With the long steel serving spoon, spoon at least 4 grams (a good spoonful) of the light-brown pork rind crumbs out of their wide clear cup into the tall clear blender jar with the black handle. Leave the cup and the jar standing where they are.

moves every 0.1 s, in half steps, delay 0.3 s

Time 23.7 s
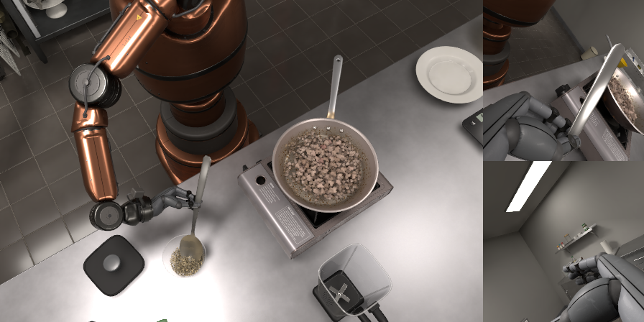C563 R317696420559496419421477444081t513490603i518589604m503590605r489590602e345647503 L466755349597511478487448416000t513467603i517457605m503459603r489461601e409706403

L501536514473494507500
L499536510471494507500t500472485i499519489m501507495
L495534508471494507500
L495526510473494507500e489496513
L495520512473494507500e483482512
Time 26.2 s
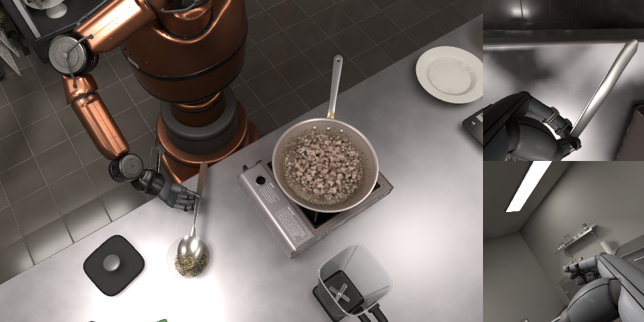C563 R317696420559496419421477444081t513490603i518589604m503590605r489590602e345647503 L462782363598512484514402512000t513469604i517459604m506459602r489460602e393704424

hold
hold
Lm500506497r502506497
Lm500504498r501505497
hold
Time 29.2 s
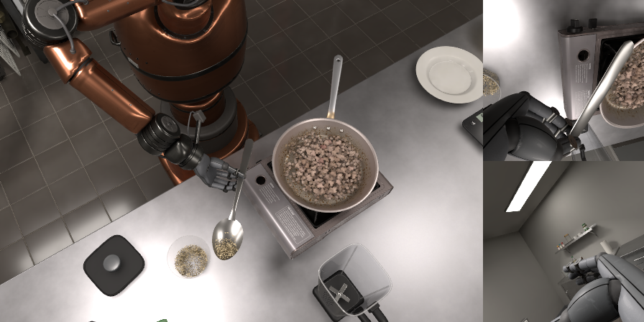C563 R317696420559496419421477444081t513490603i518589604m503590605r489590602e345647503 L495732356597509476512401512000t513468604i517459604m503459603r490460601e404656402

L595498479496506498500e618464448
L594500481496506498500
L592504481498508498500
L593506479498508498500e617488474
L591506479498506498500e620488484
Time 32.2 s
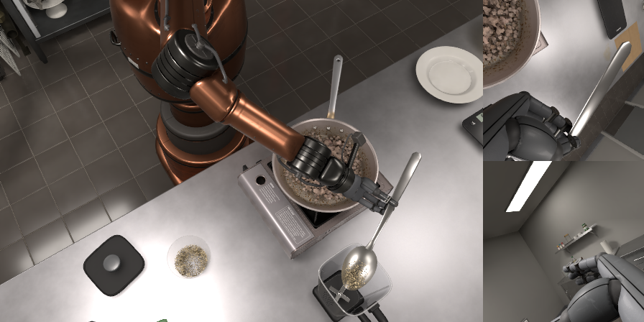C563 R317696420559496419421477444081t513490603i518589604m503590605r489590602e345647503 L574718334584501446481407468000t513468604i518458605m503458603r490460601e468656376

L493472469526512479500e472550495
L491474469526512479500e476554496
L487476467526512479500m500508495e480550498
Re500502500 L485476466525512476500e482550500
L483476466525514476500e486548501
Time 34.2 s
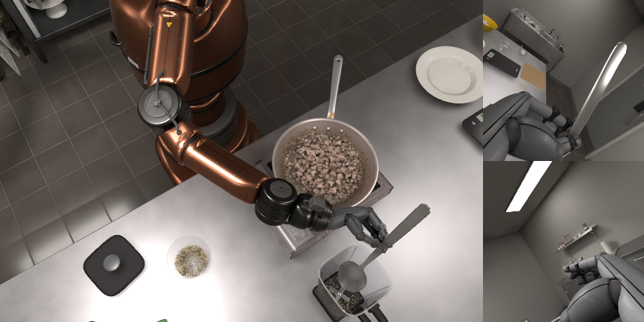C563 R317696420559496419421477444081t513490603i518589604m503590605r489590602e345647503 L561701307563503423425476438000t513468604i518458605m503459602r490461601e454693376

hold
L502468502500498496500
L502436504503496494500
L501412508505494494500e497464494
L493410507504492496500e492458495
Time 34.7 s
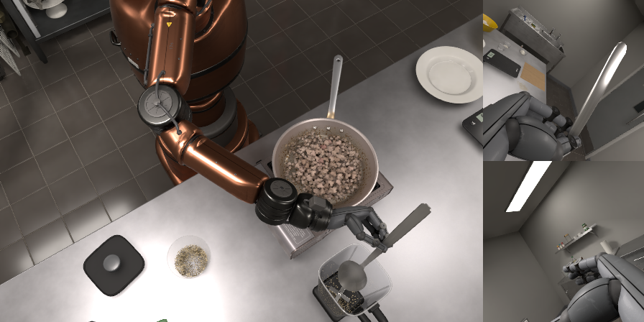C563 R317696420559496419421477444081t513490603i518589604m503590605r489590602e345647503 L561700307563503423425476438000t513468604i518458605m503459602r490461601e454693376

L459442504501488506500
L425484502496484516500
L411518503494484521500
L409540505496484522500
L413550509496484520500
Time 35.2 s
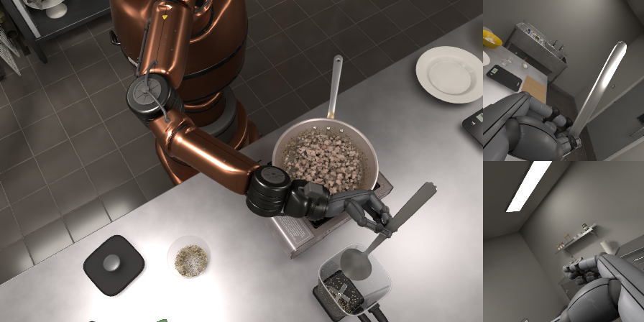C563 R318695421559496419421476444081t513490603i518589604m503590605r489590602e345647503 L558682309568504427430479432000t513468604i518458605m503459602r490461601e451683375

L412550513496484518500
L414546519496484516500
L411546523499484514500
L413544527499484512500
L413544529501484510500
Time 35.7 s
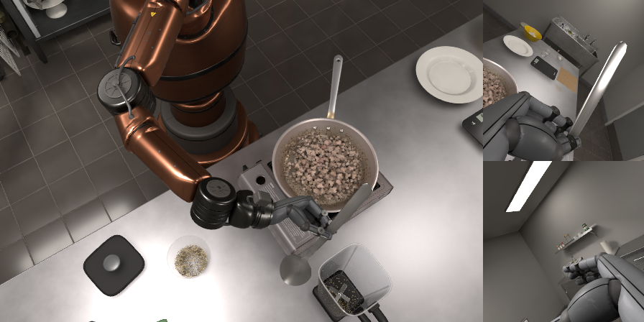C563 R318696420559496419421477444081t513490603i518589604m503590605r489590602e345647503 L532694311577516439447463424000t513468604i518458605m503459602r490461601e436683379

L414544534501484508500
L416542536499484506500
L418542540500482504500
L419542542502482502500
L419546544502486500500
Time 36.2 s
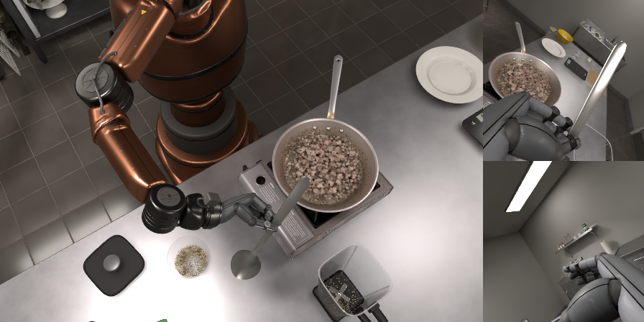C563 R317696420559496419421477444081t513490603i518589604m503590605r489590602e345647503 L508707319584523451463458417000t513468604i518458605m503459602r490461601e423687385

L423544546500490498500
L424546553499496492500
L428548555495502485500
L436548556494508481500
L445544551492514481500e458550580
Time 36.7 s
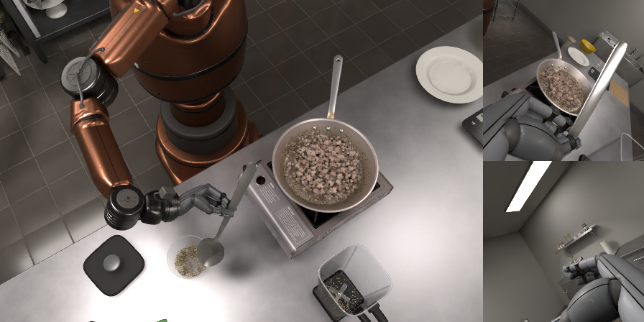C563 R317696420559496419421477444081t513490603i518589604m503590605r489590602e345647503 L486719332589523461473459413000t513468604i518458605m503459603r490461601e411693395

L457536544494514483500e467536571
L466528535495512485500e476522556
L482516518497506492500e489512529
Le497504508
hold
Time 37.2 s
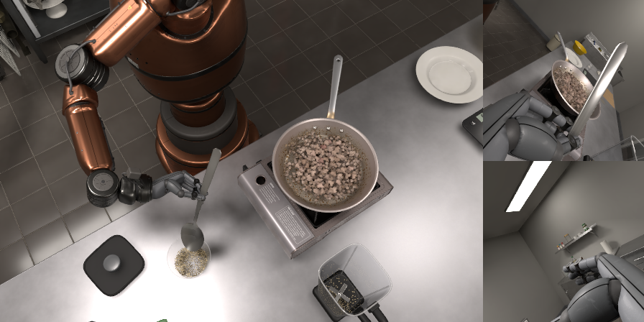C563 R317696420559496419421477444081t513490603i518589604m503590605r489590602e345647503 L471730345587506452458460419000t513468604i518458605m503459603r490461601e399706415

L500498500
L500500500500500500500i497516492r501504498
L495516493505504494500
L491532485511508491500
L490544479515508487500
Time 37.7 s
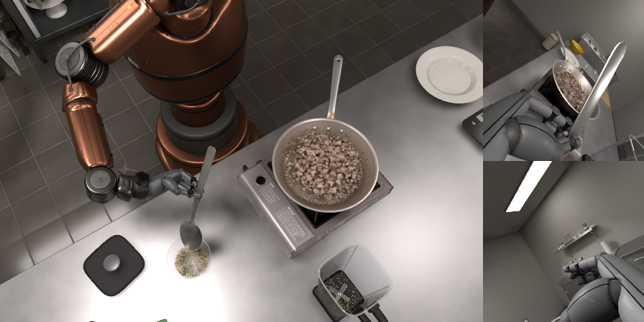C563 R317696420559496419421477444081t513490603i518589604m503590605r489590602e345647503 L469731346587503450456460420000t513468604i518458605m503459602r490461601e398707419

L490550479515506489500
L495550489
L502550502500500500500e515512489
L509542515489498507500e502502500
L512532523480496514500e491496511
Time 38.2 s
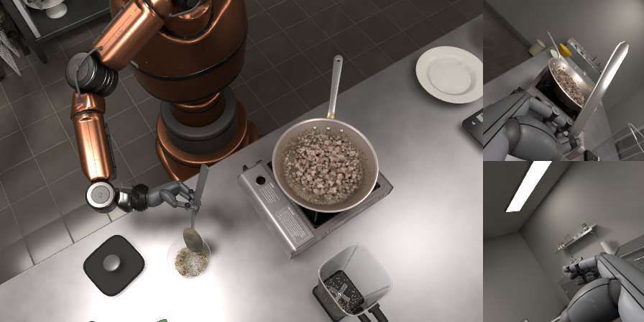C563 R317696420559496419421477444081t513490603i518589604m503590605r489590602e345647503 L466741341584502446448473419000t513468604i519458605m503459603r490461601e402713416

L509530527476494516500e486496517
L507528527476494516500e486496515
L506528525476494516500e486494515
L506530523476494516500e489494513
L504532521474494515500i497517491m501506497e491496513
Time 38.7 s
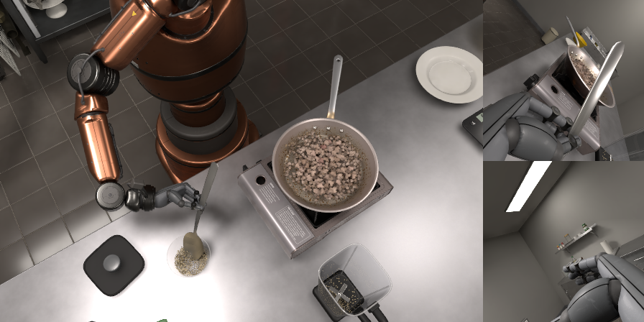C563 R317696421559496419421477444081t513490603i518589604m503590605r489590602e345647503 L469752346586502449454457422000t514468604i519457605m503459602r490461601e403714417

L502532520474494515500e491492509
L500534518476494514500e491490505
L498534516476494514500i498518490e490486501
L497536512475494514500e492486499
L493534509475494514500e494486497
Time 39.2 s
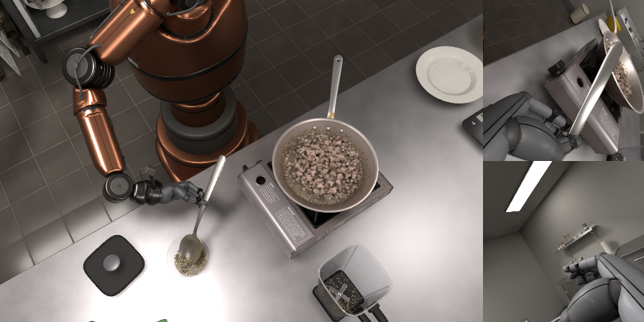C563 R317696420559496419421477444081t513490603i518589604m503590605r489590602e345647503 L470760352588502453466434433000t514467603i518457605m502459603r490461601e400713420

L493528509475494514500e494486499
L497522510475494514500e491488505
L499518512475494514500e489488507
L499516514475494514500e489488507
L498516516473494513500e489490511
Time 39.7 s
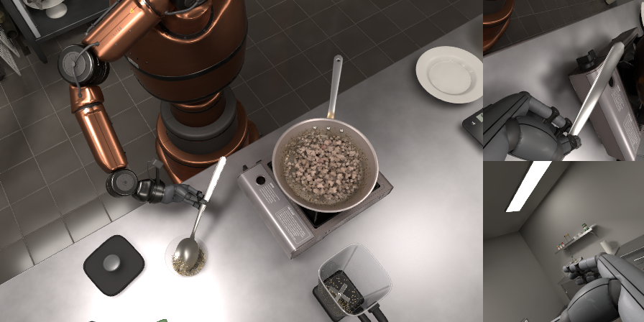C563 R317696420559496419421477444081t513490603i518589604m503590605r489590602e345647503 L468769355591502458479416449000t514468603i517458605m502459603r490461601e398710421

L497518514473494511500e491492511
L497520512473492511500e493494507
L495520512473492511500e495498512
L495522512469494513500e494502516
L495524512467494513500t500472485m502507496r501504498e494502516
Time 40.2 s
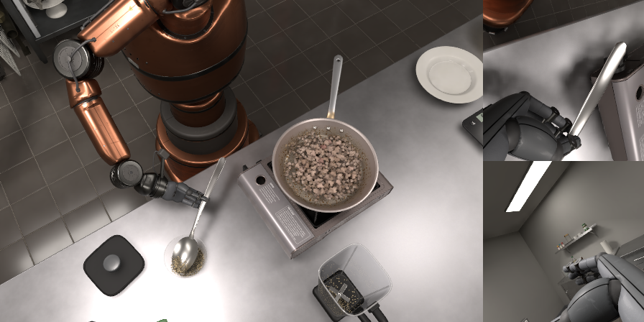C563 R317696420559496419421477444081t513490603i518589604m503590605r489590602e345647503 L468775359593503463491405471000t513468603i517458605m502459603r490461601e395707423

L497522510469496513500e494506518
L499518506471498511500e496506518
L502512504475500510500e497504514
L502506502479500506500e497502512
L502502502488500503500
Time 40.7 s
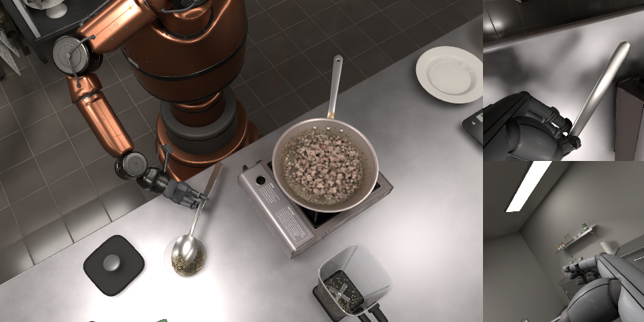C563 R317696420559496419421477444081t513490603i518589604m503590605r489590602e345647503 L467781362594503467503400499000t513468604i517458605m502459603r490460601e394707427

L500500502496500502500
hold
hold
hold
hold
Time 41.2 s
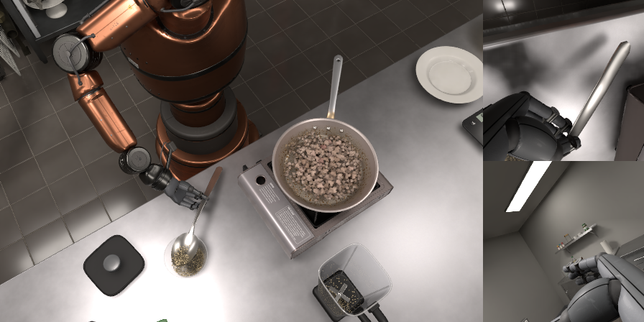C563 R317696420559496419421477444081t513490603i518589604m503590605r489590602e345647503 L467782363594503467507401511000t513468604i517458605m502459603r490460601e393708430

hold
hold
L502478500
L504454498
L504434498
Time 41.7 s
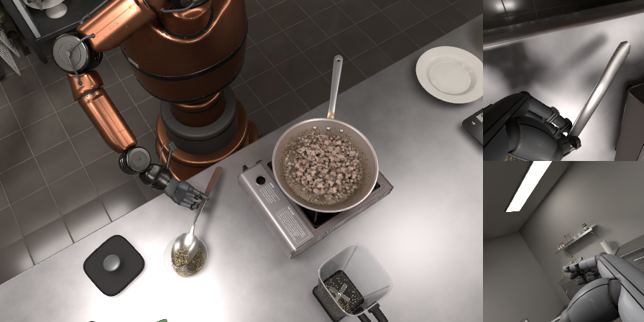C563 R317696420559496419421477444081t513490603i518589604m503590605r489590602e345647503 L467782362594503467507401511000t513468604i517458605m502459603r490460601e393708429

L506420499m502508495r500504497
L506412499
L508408499
L512408497i499516491m498505497r501504498
L521410496e498420484
